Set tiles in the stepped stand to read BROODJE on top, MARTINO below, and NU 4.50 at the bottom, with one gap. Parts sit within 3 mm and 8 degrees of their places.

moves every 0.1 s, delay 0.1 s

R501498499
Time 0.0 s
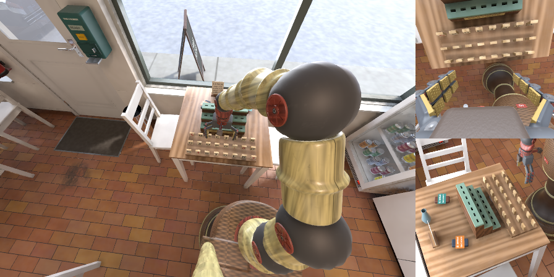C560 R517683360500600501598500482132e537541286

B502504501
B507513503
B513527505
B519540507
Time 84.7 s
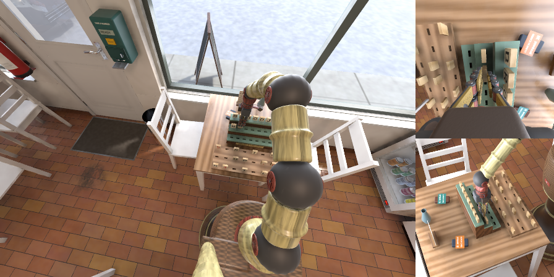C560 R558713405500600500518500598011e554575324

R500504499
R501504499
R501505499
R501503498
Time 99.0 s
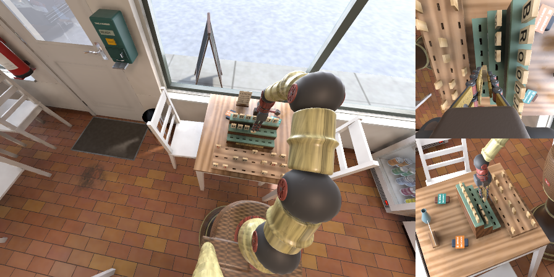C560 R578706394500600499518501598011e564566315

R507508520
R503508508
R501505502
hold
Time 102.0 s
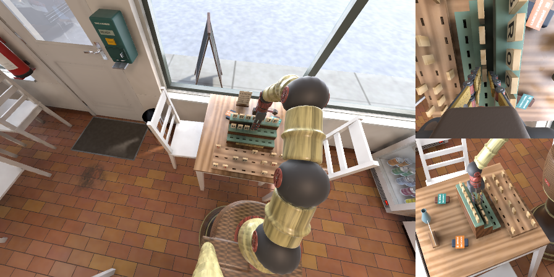C560 R580716401500600500518500598019e566577324

R500491499
R500484499
R501479499
R501472496
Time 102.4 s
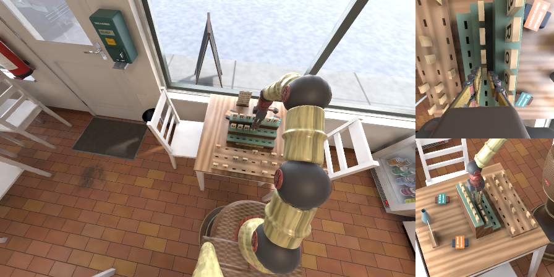C560 R580712401500600500518500598019e566575323

R501467491
R502473480500500501507
R503492463
R504513453
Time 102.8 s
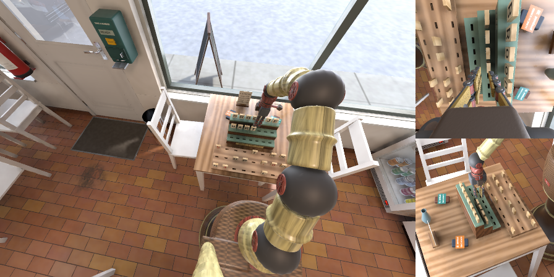C560 R581702396500600500518500598019e565567317

R504526453500500500500
R503534458
R502538461
R502538464
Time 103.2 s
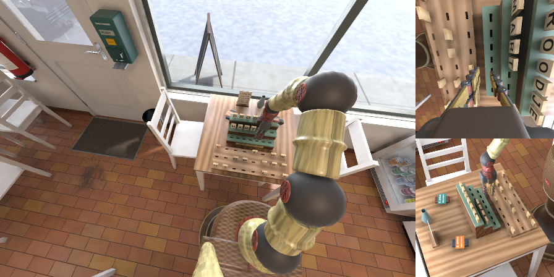C560 R582714379500600500518500598026e567564313

R502536468
R502531475
R501524484
R501514492
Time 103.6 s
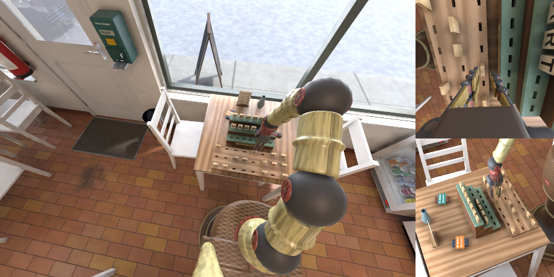C560 R582728367500600500518500598026e569569314

R500505496
hold
hold
hold
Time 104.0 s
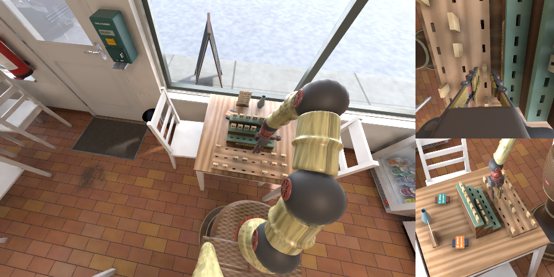C560 R582731366500600500518500598026e570571315

R501507499
R501516499500500500474
R500516499
R500508500
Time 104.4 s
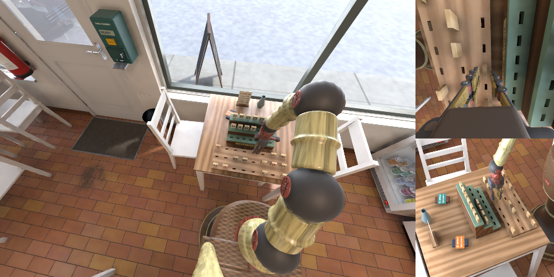C560 R583736366500600500518501598026e570574317

hold
R500500498
hold
hold
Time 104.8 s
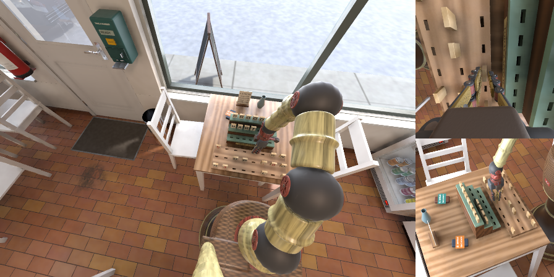C560 R582737366500600500518500598013e570575318

hold
hold
hold
hold
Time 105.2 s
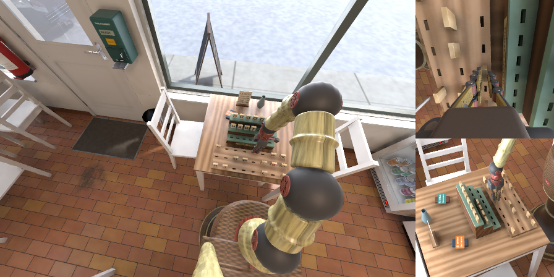C560 R582737366500600500518500598011e570576318

R500499499
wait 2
R500494499
R500487499
R500477499
R501471501
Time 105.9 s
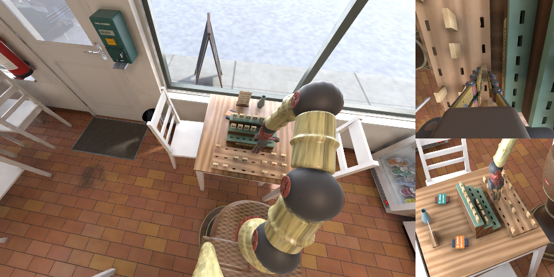C560 R582735366500600500518500598011e570574317

R503468508
R505469517
R508470528
R510471535
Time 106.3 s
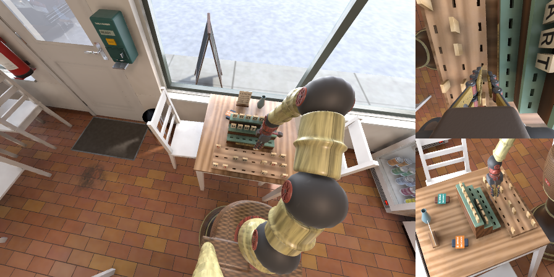C560 R583723370500600500518500598011e569567313

R512473539
R512475540
R512477540
R511480538
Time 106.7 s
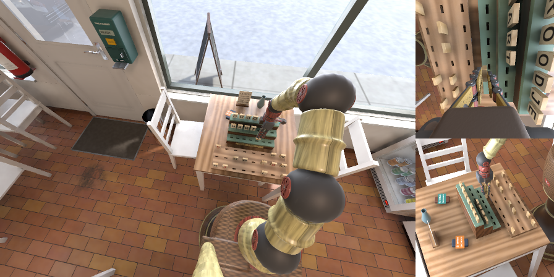C560 R588713385500600499518501598011e570567315

R509486531
R507492524
R504502513
R502508504
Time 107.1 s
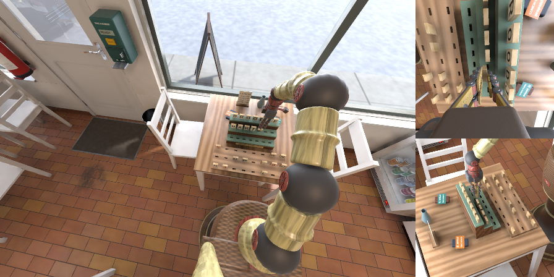C560 R591707398500600499518501598011e571571319

R500508498
hold
hold
hold
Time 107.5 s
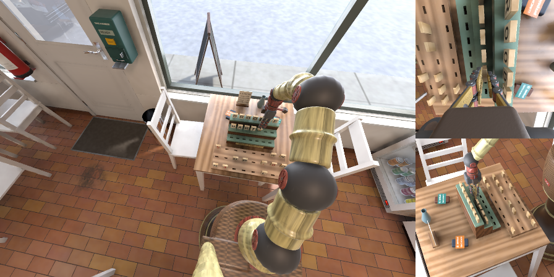C560 R592710399500600500518500598011e571573321

hold
R501501500
R501503499
R500504499
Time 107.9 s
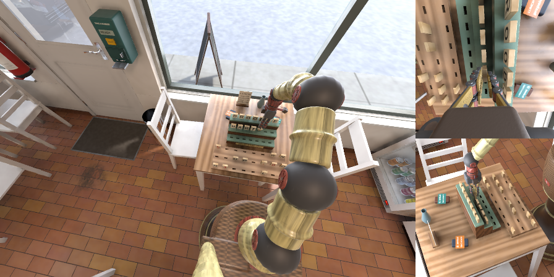C560 R592710399500600500518500598011e571574321

R500504499
R500504499
R500505499
R500504499
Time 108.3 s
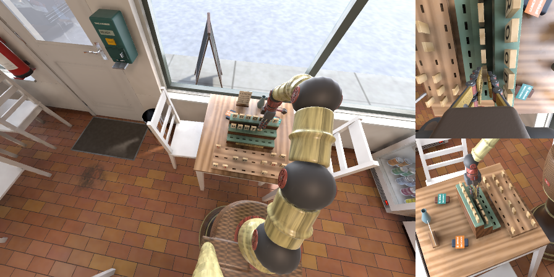C560 R592713399500600500518500598011e572575322

R500504498
R500505499
R500505499
R500503499
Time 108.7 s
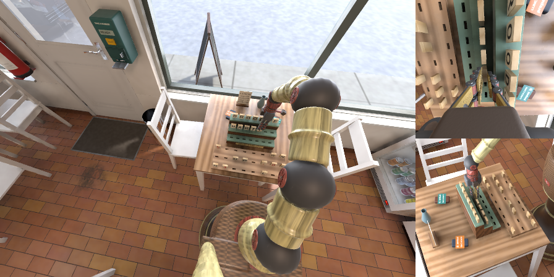C560 R592715399500600500518500598011e572577323

hold
hold
R501499499500500500510
R501499499500500500508
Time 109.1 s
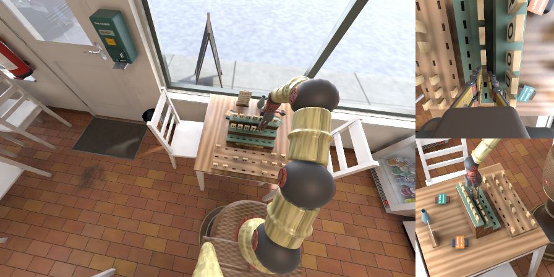C560 R592716399500600500518500598011e572577323

hold
hold
hold
hold
R500498499
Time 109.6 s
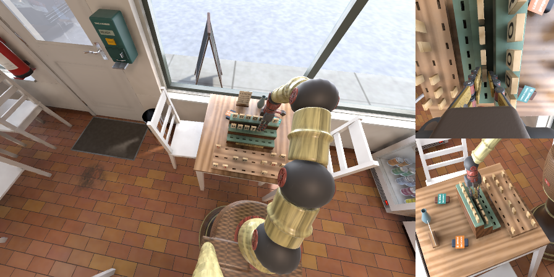C560 R592717399500600500518500598019e572577323

hold
R500495499
R500491499
R500484499
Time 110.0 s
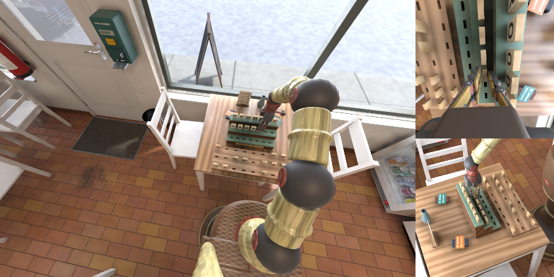C560 R592716399500600500518500598019e572577323

R500479499
R502472497
R506466493
R515465484500500500507
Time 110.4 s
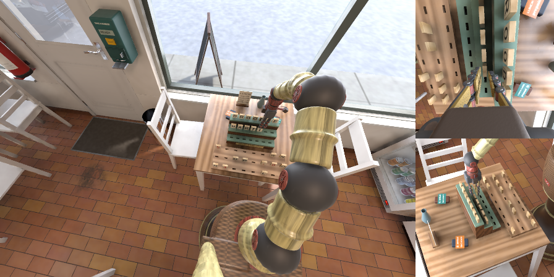C560 R592707399500600500518500598019e571573320

R525470472
R533482462
R538494458
R538507458
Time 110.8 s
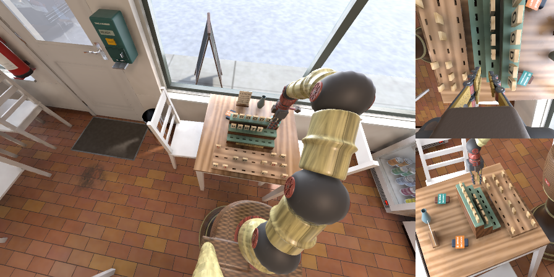C560 R603697388500600501518499598019e574563311

R537515459
R535521461
R533526463
R530532465
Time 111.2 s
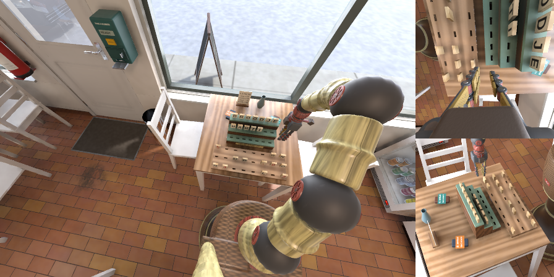C560 R617704372499600500518500598026e582562305

R527537468
R521541474
R515542481
R509537488
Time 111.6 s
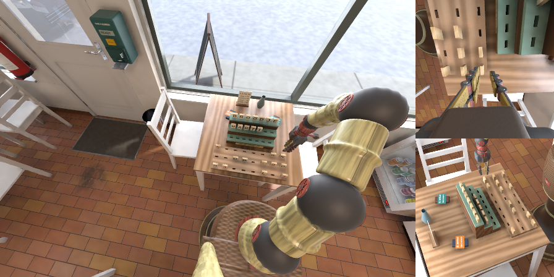C560 R628721360499600500518500598026e592568305

R504528493
R500516497
hold
R499499499
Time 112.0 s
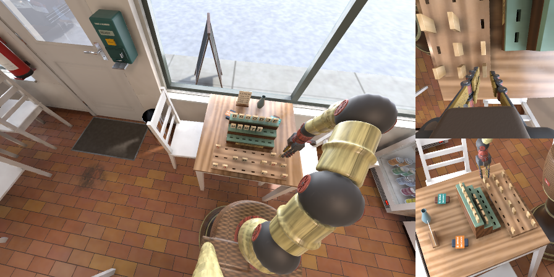C560 R630731358500600500518500598026e596576308

R499498499
hold
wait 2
R498498500
R497497500
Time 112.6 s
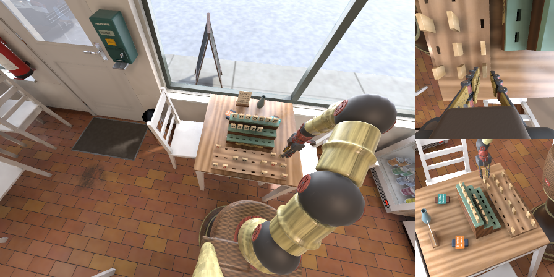C560 R630731358500600500518500598026e596576308

hold
hold
hold
R499508499
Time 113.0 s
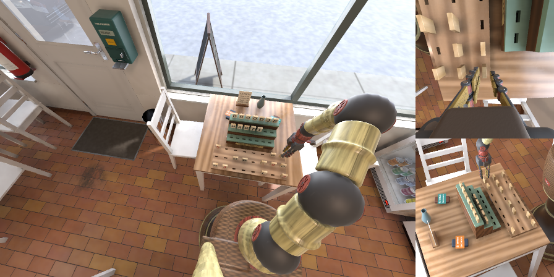C560 R629731358500600500518500598026e596576308

R499516499500500500474
R499516498
R500507500
R499502499
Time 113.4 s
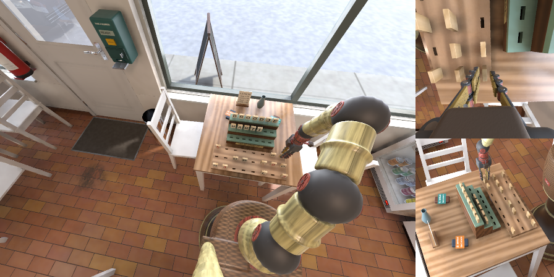C560 R629736358500600499518501598026e597580310

hold
R499498499
hold
hold
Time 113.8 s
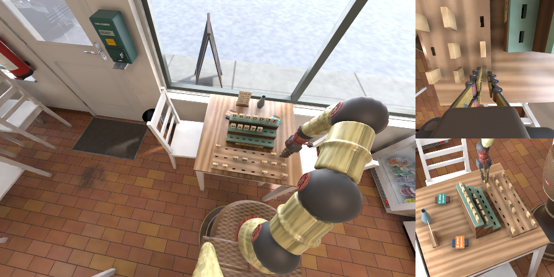C560 R629737358500600500518500598012e598580310

hold
R499492499
R499486499
R499477500
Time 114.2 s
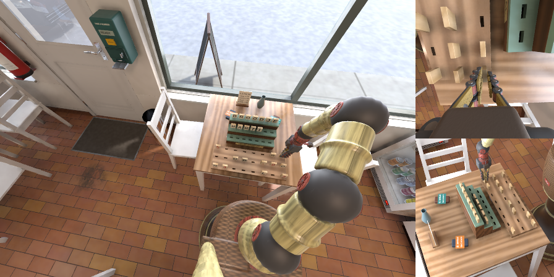C560 R629737358500600500518500598011e597580310

R498473501
R493470510
R485472519
R479474530
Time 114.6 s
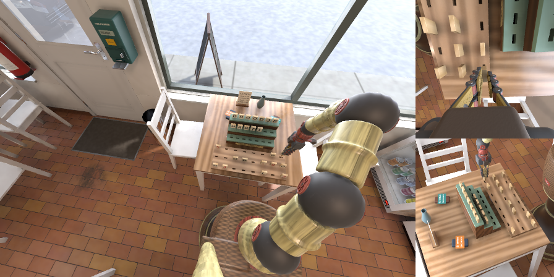C560 R628727359500600500518500598011e594573307

R476475534
R475475536
R474476536
R474477537
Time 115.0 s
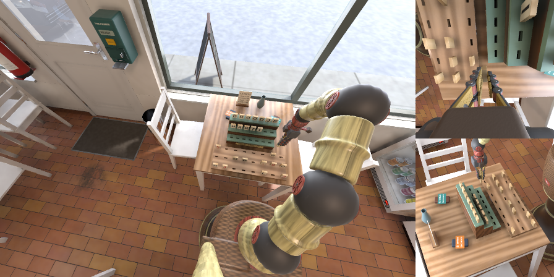C560 R620717372500600499518500598011e587570310

R474478537
R474480537
R475484535
R479491529
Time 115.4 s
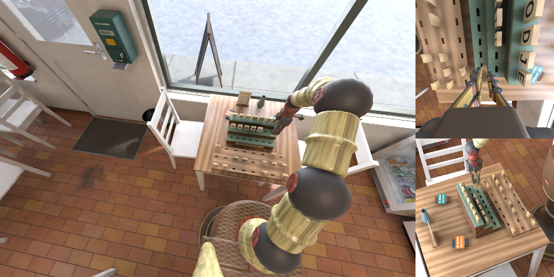C560 R609709388500600499518501598011e580570315

R484498522
R491506511
R498509503
R501507498
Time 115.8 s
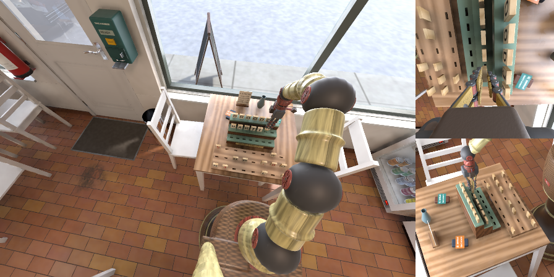C560 R603708397500600499518501598011e577573319

hold
R500498499
hold
hold
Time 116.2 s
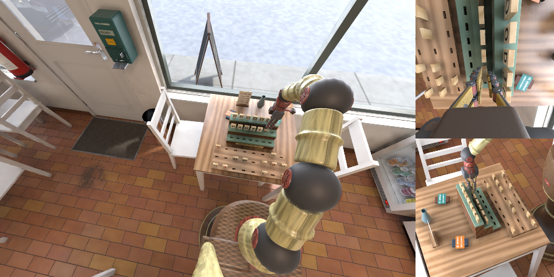C560 R603710397500600500518500598011e577574320

hold
R501498499
R501498498
hold
hold
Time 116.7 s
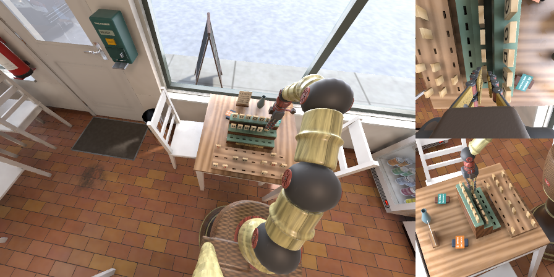C560 R603710397500600500518500598011e577574320

hold
R500500499
R500502499
R500504499
R500504500
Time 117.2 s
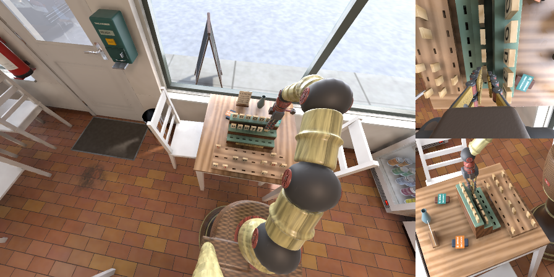C560 R603711397500600500518500598011e577575320

R500505499
R500505499
R500505498
R500504499
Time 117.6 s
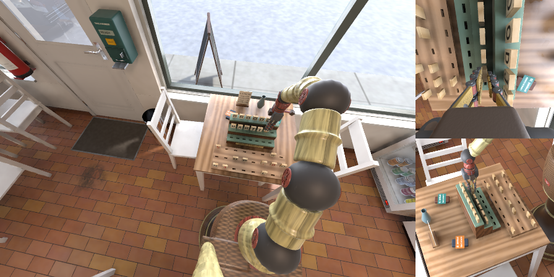C560 R603714397500600500518500598011e577576321

R500504499
R500504499
R500504499
R500502499
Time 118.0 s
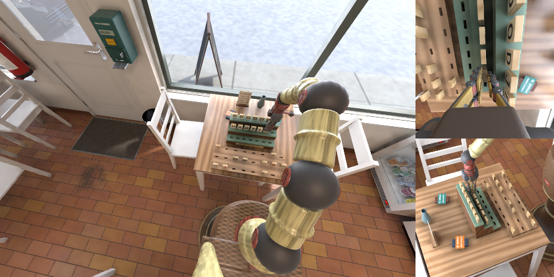C560 R603716397500600500518500598011e578578322

hold
hold
R500498499500500500510
R500498499500500500508
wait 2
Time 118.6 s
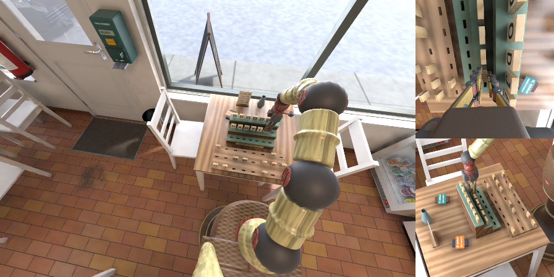C560 R603717397500600500518500598012e578579322

hold
hold
hold
R500494499
R500489499
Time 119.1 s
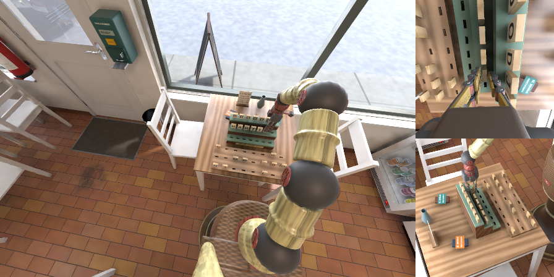C560 R603717398500600500518500598019e578579322

R500481499
R500476498
R501468496
R504464490500500500507
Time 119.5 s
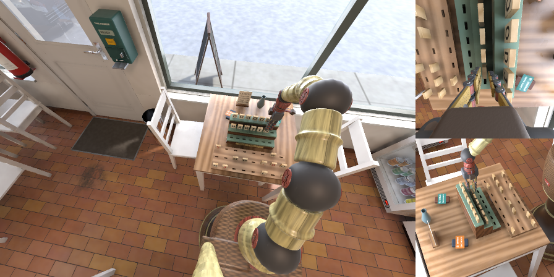C560 R603711397500600500518500598019e577575320

R510467476
R516477460
R520493450
R522506449
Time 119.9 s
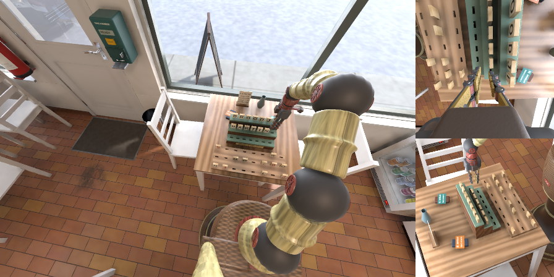C560 R607699388500600500518500598019e577564310

R521518450
R520523452
R518527453
R518529454
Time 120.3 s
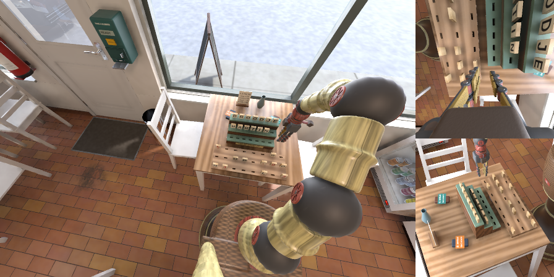C560 R615705369500600500518500598026e582561303

R517531455
R517532457500500500500
R514534461
R512533466
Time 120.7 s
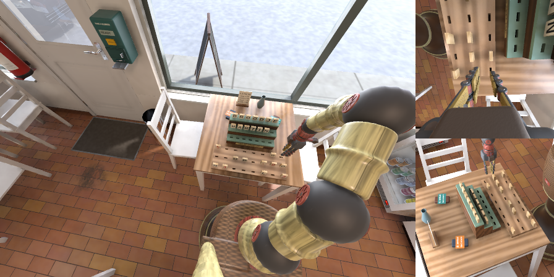C560 R623718351499600500518500598026e590564300

R508528477
R504520487
R501510495
R499503497
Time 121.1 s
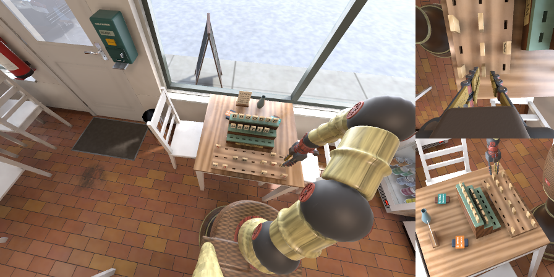C560 R626730341499600500518500598026e596570300

hold
hold
hold
hold
hold
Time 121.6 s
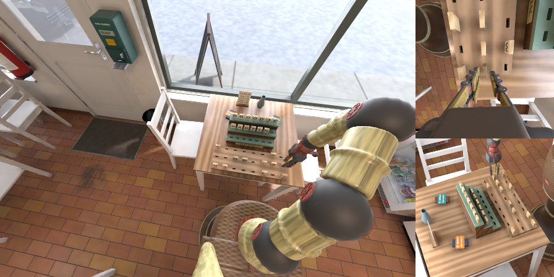C560 R627731341500600500518500598026e596571300

R498498500
hold
hold
hold
R499507499
